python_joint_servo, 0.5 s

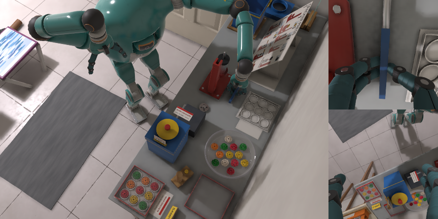R joints 24 142 40 88 -35 114 128, 337 -283 448, 0 0 -100, 0 100 0, 126, tips 0 -75 146, 12 74 147, -12 74 147. L joints 108 63 -86 79 -82 78 63, 598 249 33, 0 -1 -100, 92 40 0, 6, tips 0 13 145, 12 -11 146, -12 -10 147. Torso joints 395. Base. Camera 1049 -473 1440, -37 23 -90, 57 82 -2
right.servo_j([0.412, 2.471, 0.699, 1.535, -0.605, 1.991, 2.231])
right.gripper.move(0.126)
right.move_thumb(0.000, -0.075, 0.146)
right.move_index(0.012, 0.074, 0.147)
right.move_middle(-0.012, 0.074, 0.147)
left.servo_j([1.884, 1.099, -1.503, 1.383, -1.426, 1.367, 1.092])
left.gripper.move(0.006)
left.move_thumb(0.000, 0.013, 0.145)
left.move_index(0.012, -0.011, 0.146)
left.move_middle(-0.012, -0.010, 0.147)
torso.move(0.395)
base.move(0.000, 0.000, 0.000)

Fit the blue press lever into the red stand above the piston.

right.servo_j([0.413, 2.470, 0.699, 1.537, -0.605, 1.991, 2.231])
left.servo_j([2.039, 1.133, -1.437, 1.354, -1.349, 1.577, 1.084])
left.gripper.move(0.000)
left.move_thumb(0.000, -0.007, 0.135)
left.move_index(0.012, 0.005, 0.139)
left.move_middle(-0.012, 0.007, 0.139)
